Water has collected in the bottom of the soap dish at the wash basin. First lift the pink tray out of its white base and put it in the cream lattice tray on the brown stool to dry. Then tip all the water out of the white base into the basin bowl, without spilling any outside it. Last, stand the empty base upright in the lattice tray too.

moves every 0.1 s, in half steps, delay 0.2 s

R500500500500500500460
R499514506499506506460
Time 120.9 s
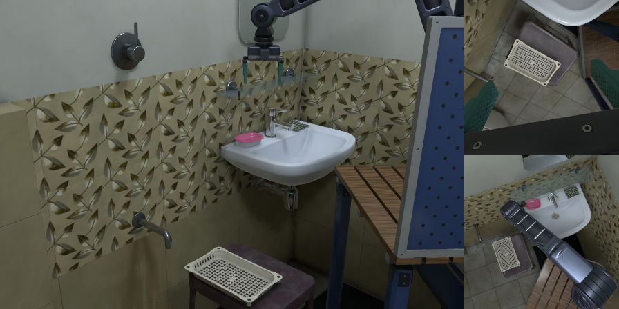C521 R527592677500600500600500506110e639487644

R499534520500514516460
R498562538501526532460
R496586554502536547460
R496602566505542559460
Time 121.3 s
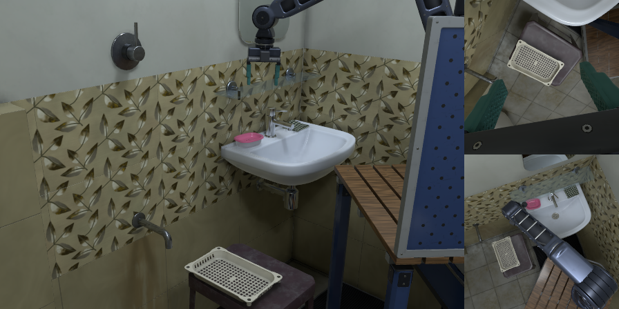C521 R527594678496600500600504502076e639487644

R496608571509544568460
R499608574514546571460
R502606576520548572477
R507608581524550570500
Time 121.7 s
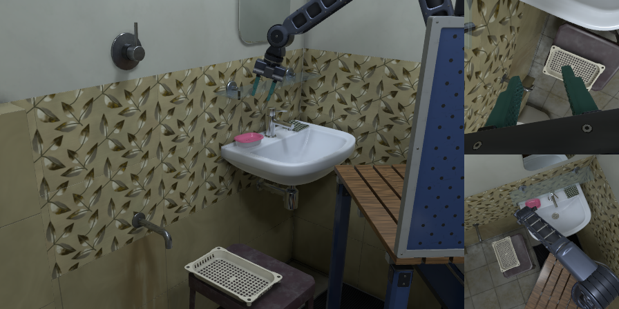C521 R526609688468595506593533482036e643486645

R509612584528552567500
R513620591530554562500
R514628596533558554500
R513632598528558540500
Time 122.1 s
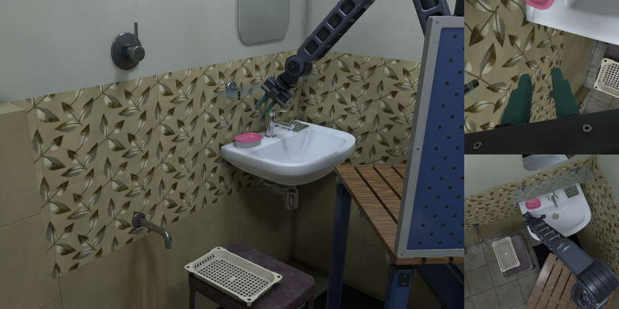C521 R527626700441576528568565467024e639487648

R510630596523556526500
R502616585513548514500
R491594568506536506500
R487564545504522502500
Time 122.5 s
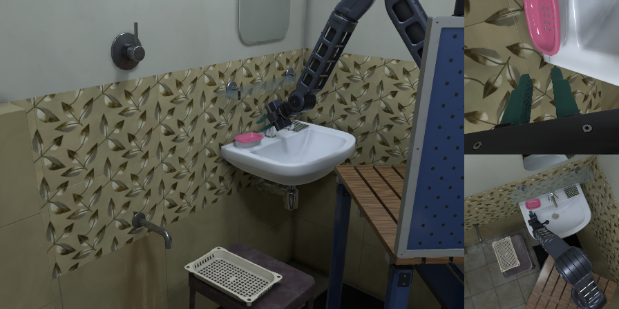C521 R528645714440558555542582461024e617499651

R489536524
hold
hold
hold
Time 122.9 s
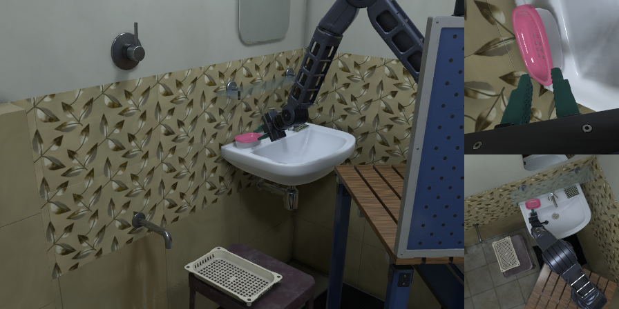C521 R527655721446556563536583458024e603509653

hold
R509506505504500505500
R516514508510500507500
R511522522518500514500
R497526530522500519500
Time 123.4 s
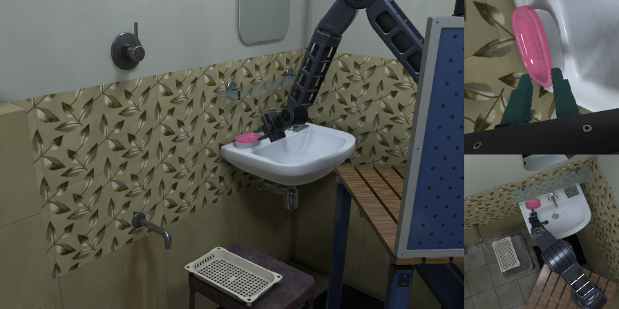C521 R527656721446555564536583458024e602510654

R484526534520500518500
R478524533
R478518529508500506500
R481516522
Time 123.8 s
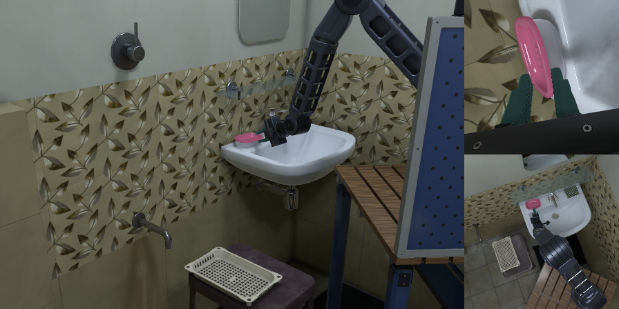C521 R528659725443546568530589465024e597516658

R488508514
hold
hold
R499500502500500500497
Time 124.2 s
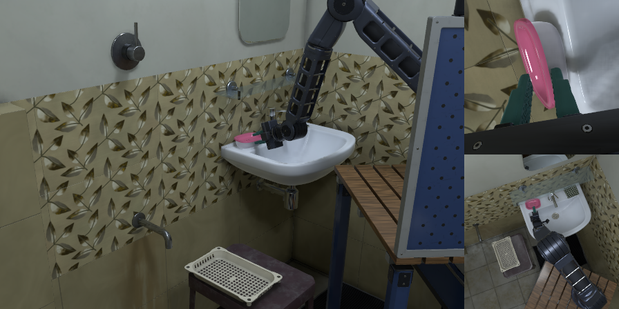C521 R524662729441541570526591469024e593521660

hold
hold
hold
hold
R500500500500500500497
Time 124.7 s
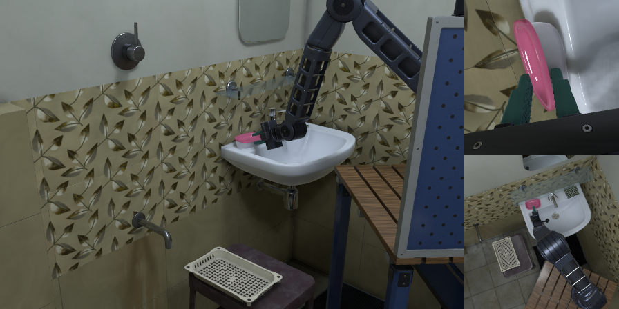C521 R524662730441541570526591469021e593521660

hold
R500500500500500500497
hold
R500500500500500500497
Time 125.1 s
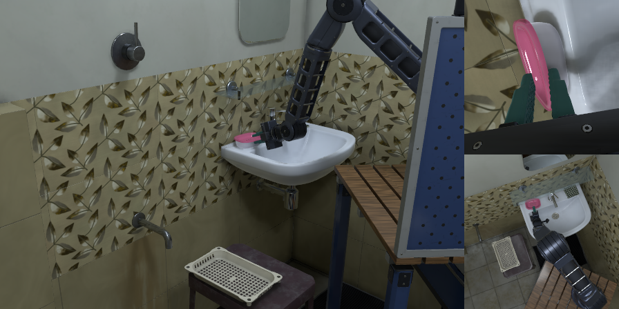C521 R524662730441541570526591469015e593521661

hold
R500500500500500500497
hold
R500498500500500500497
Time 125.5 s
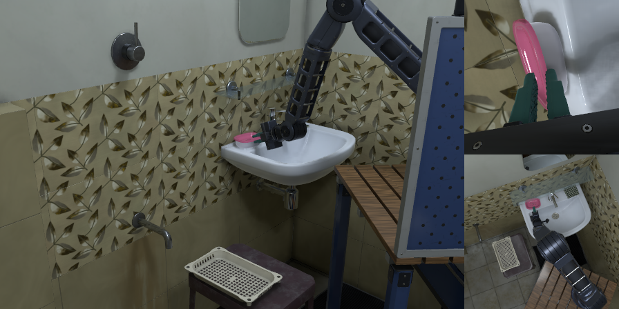C521 R524662730441541570526591469007e593521661

hold
hold
R501500498502500501500
R501494498510500507500
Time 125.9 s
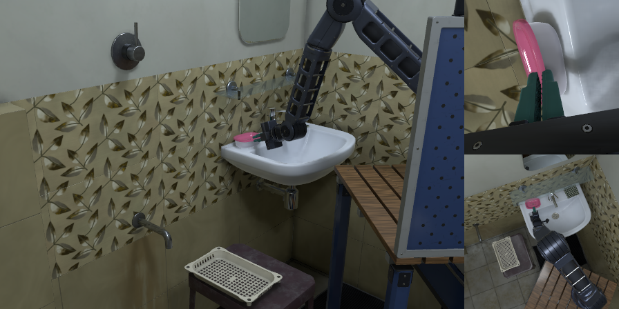C521 R524662730441541570526591469004e593521661

R501486498517500516507
R500476500524500519500
R500468500523500521500
R501462498518500514507
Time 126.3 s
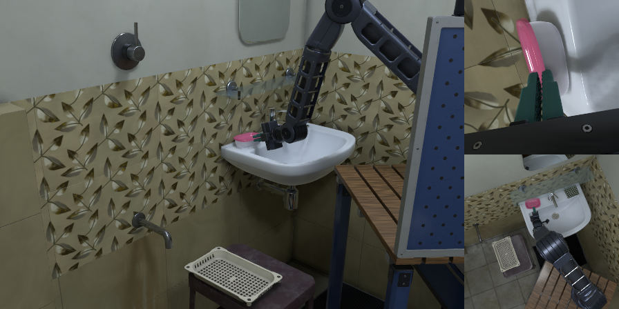C521 R524661729440535572522594474004e592522660

R506456494508500506500
R512454486496500498500e536454479
R517456482489500492500
R514468482489500492500
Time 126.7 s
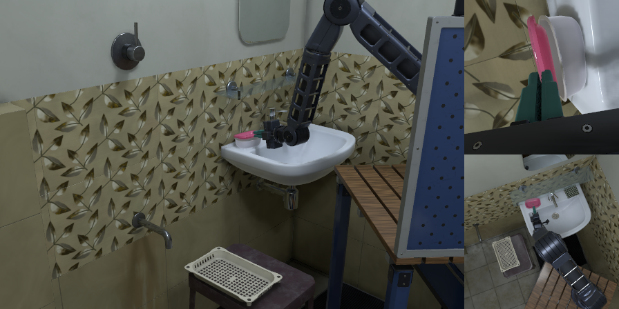C521 R524655729437524574516597482003e590523659

R508482489492500494507
hold
hold
hold
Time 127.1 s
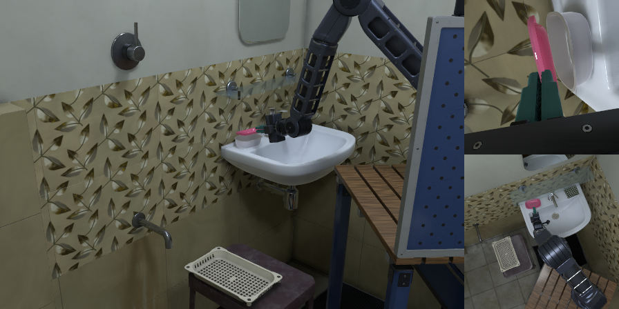C521 R526651727438530573519595477003e597516656

R510486478498496499500
R516474449499492497500
R512468406497480496500
R502476369496470495500e541456458
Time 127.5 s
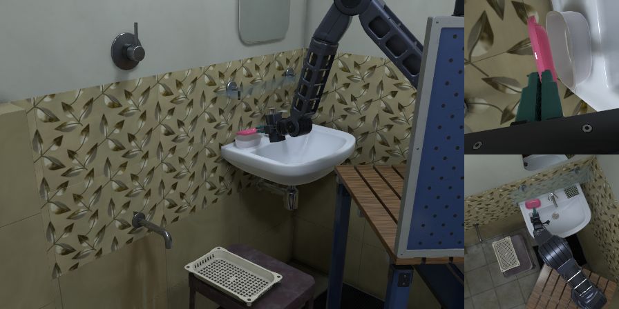C521 R527650726438531572520595476003e597515656

R486488345494462494500e533464456
R472502333495458493500e519476456
R458516328495456493500e506488460
R454528328495456493500e490502463
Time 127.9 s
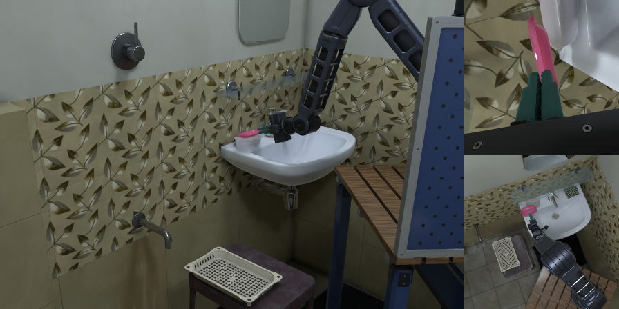C521 R528647710431533564525594477003e603509651

R448538329495456493500e478512465
R447548333495458493500e468522467
R445558339496460491500e455532469
R443568344496462491500e446542469
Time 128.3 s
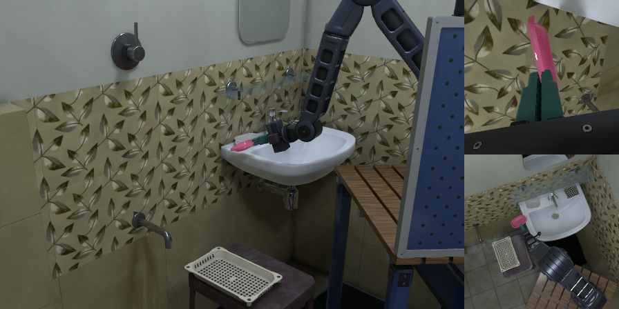C521 R520650681419538544534592482003e603508645

R443578352498464492500
R444590359497466494500
R448604368497468494500
R449616380498470495500e412594478
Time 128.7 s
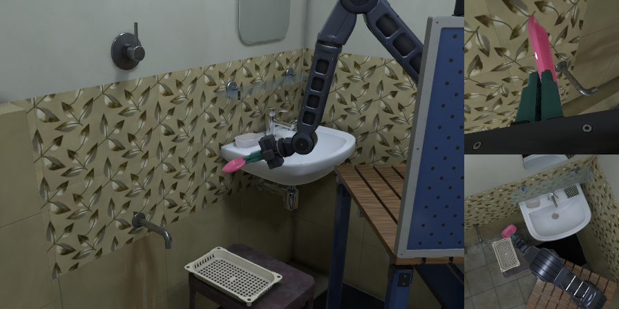C521 R511661658414543527541590488003e596513640

R455630394498470495500e408608480
R457640407498472495500e407620482
R463650426498474495500e408630494
R469656440498476495500e411638500
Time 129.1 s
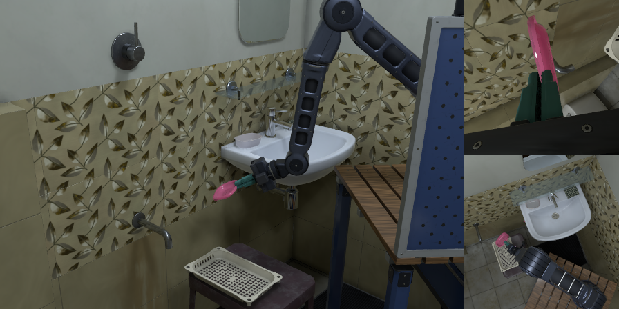C521 R503678639412546512545589494003e583527636

R475662453500478496500e417646503
R481666463500478496500e424650507
R487662473500482496500e432648509
R492650482500484496500e444640511
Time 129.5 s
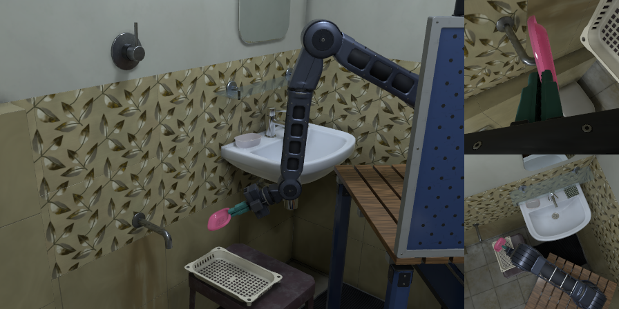C521 R498702630412548501548588499003e569547636

R496628491e457618509
R498602495501492498500e469596506
R501566498e480562503
hold
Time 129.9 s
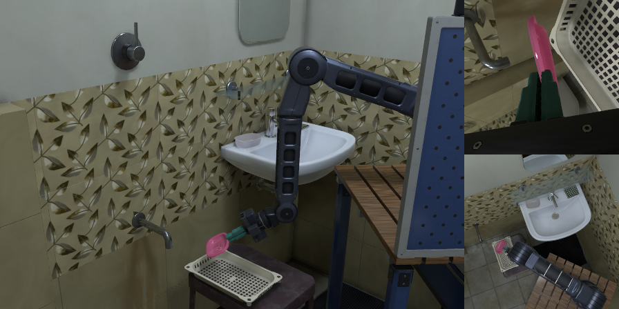C521 R497722628413550495549587503003e559568637

hold
hold
hold
R501518498
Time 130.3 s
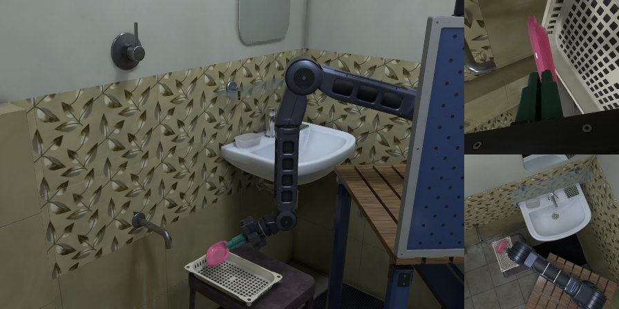C521 R497730627414550493550587504003e557576637

R502538496
R502560496e485560499
R502572496500498500500e485570499
R504570497e486568497
R501560498499498497510e489558499
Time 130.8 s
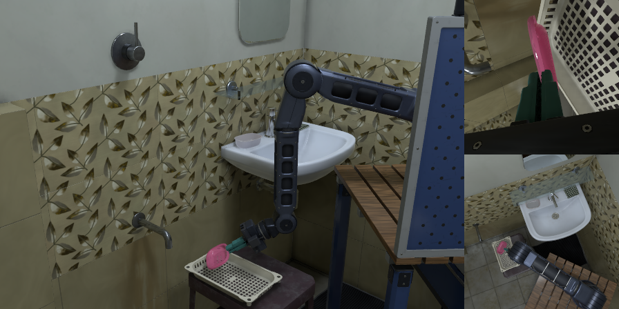C521 R497733627414550493550587504003e556580638

R503544499499500493500
R504534500501500485500
R509528500503500474500
R513530500504500468500
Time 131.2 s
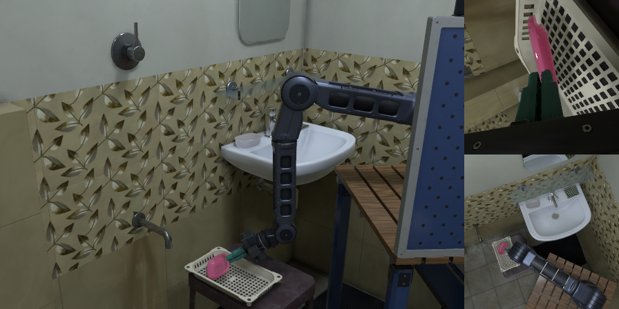C521 R497743627414550492550586505003e554590637

R515534501504500463500
R515534501503500465500e502482488
R517526502503500474500
R517514502
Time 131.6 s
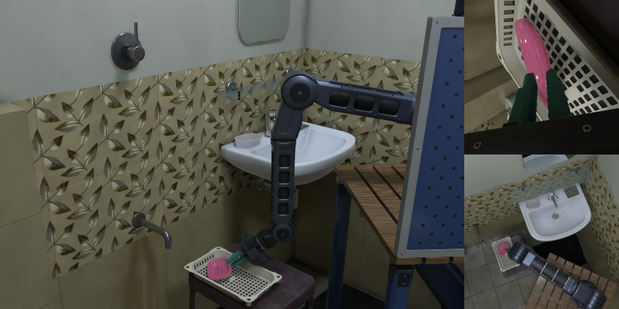C521 R499749627422562493562578506013e554588637

hold
hold
hold
hold
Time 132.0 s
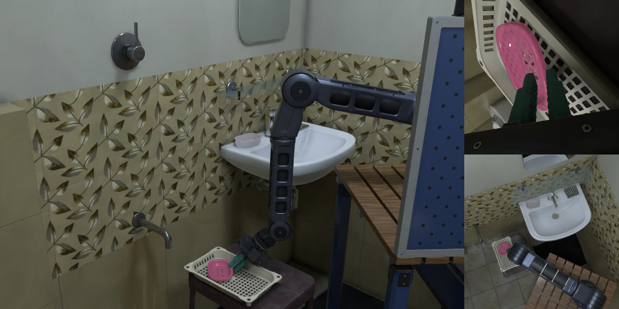C521 R501752627429571494570571506013e555586635

R515482501
R530460503
R538418505501500498500e521416500
R537384506504498497500e532380495
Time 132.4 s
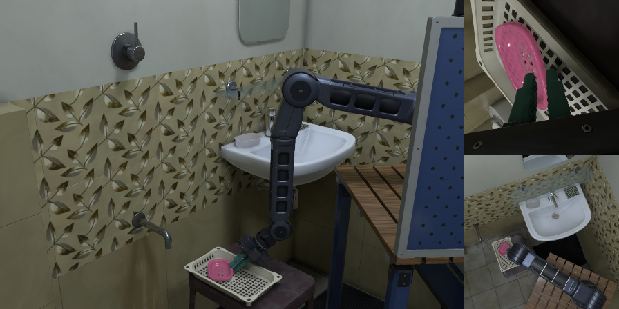C521 R502752627430571494570571506013e555586635

R524354511507498495500e547348484
R513340518512496490519e561334480
R503334529516494488500e571328477
R499334540519494485500e582330474
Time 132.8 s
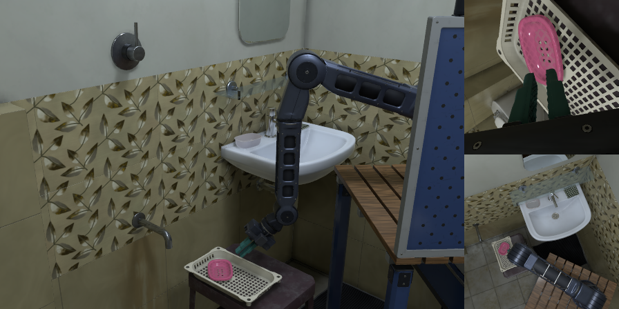C521 R507735628431572495571570508013e558571635

R500336550522492485500e589336473
R503340558524492481500e594346473
R506344574527492480500e597356475
R509350584529492479500e598370478
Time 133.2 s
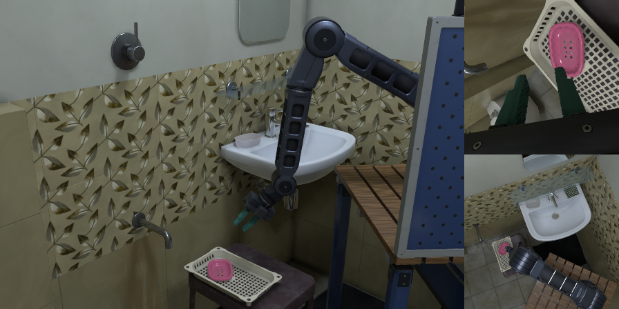C521 R507710634436577499576563517032e570545631

R513356598531490480500e595384479
R517364609534490479500
R521374622535488478500
R524384633537488477500
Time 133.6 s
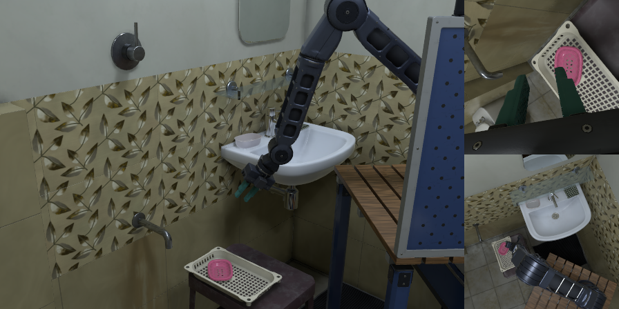C521 R509687647444582508580552530032e584524628

R525396645540488476500
R525406652543488475500
R524416658545488476500
R523424664547486475500
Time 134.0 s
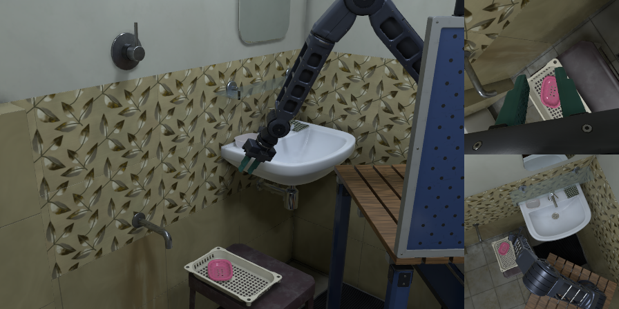C521 R513670667453586521583535544032e596512626

R519434669551486477500
R512442672553484476500
R501454668553484478500
R490466658550486479500
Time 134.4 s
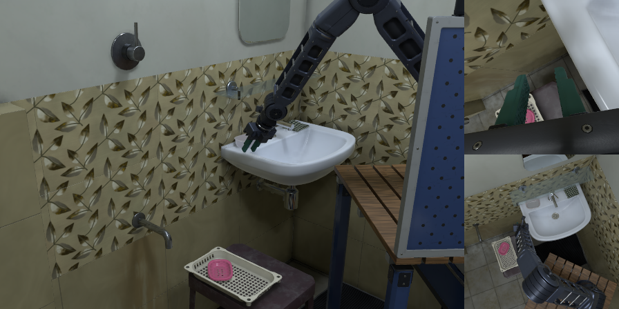C521 R516658691462584539582512555032e599510621

R477482633541490483500
R471494600531492489500
R473500563
hold
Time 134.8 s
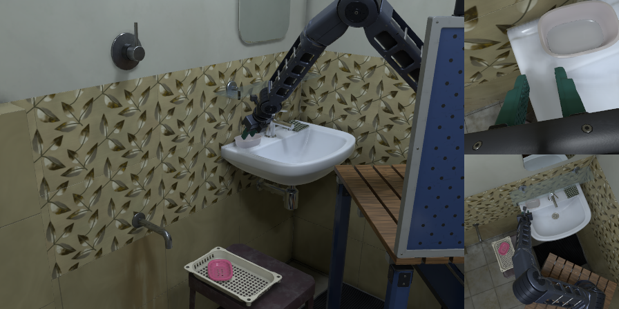C521 R515653714467576555578489561032e591518613

hold
R497502505503500499500
R499502502
hold
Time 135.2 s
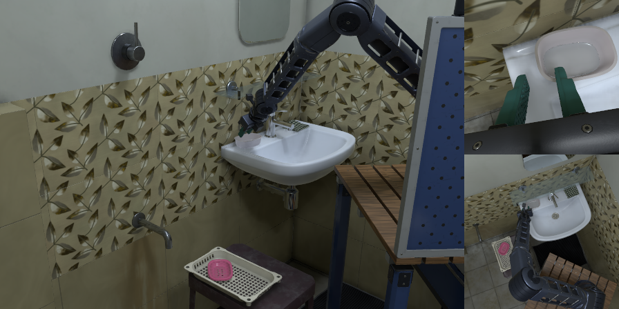C521 R512653720467574559577485562032e586524612

R499502502
R493512510
R483524523
R475538534
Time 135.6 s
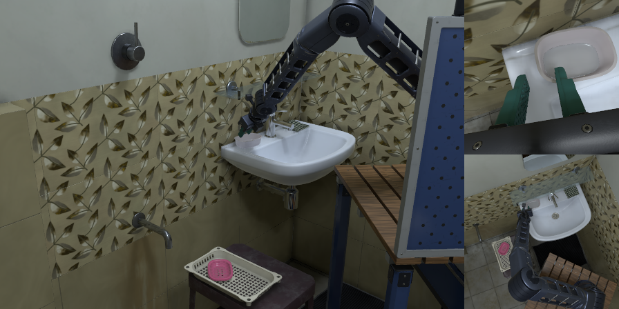C521 R512654720467573560577484562032e585525611

R471548541500498500500
R473550542
R476548537
R479540530
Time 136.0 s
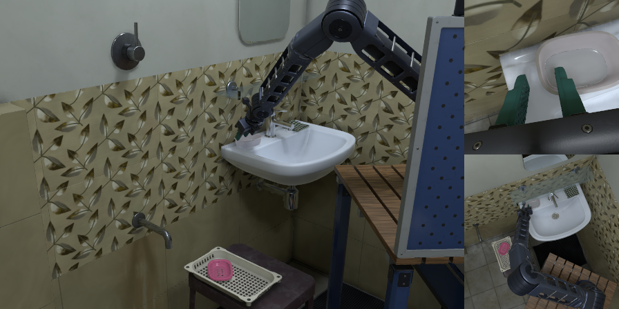C521 R509659725467573560577484562032e581529615

R485530524
R492518516
R496510507
hold
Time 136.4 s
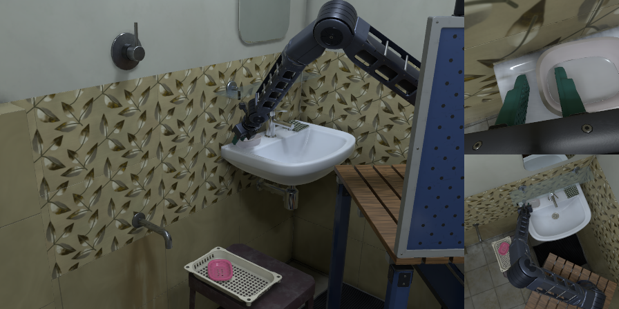C521 R506665730467573559577484562032e576535620

R500502500500500500496
R500500500
hold
R500498500500500500496
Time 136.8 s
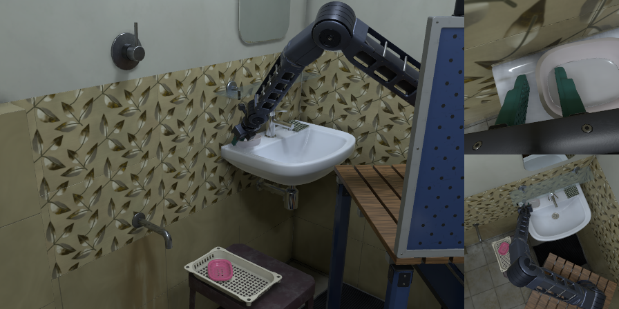C521 R506666730467573559577484562032e575536621

hold
R500500500500500500496
hold
R500500500500500500496
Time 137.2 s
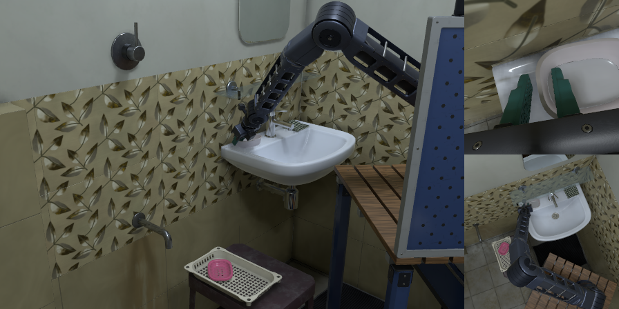C521 R506666730467573559577484562021e575536621

hold
R500500500500500500496
hold
R500500500500500500497
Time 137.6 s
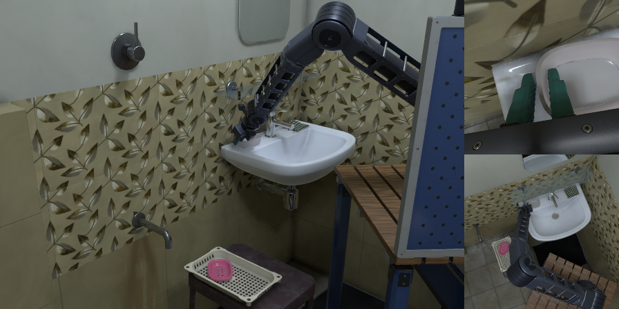C521 R505666730467573559577484562013e575536621

hold
R500498500500500500497
hold
R500500500500500500497
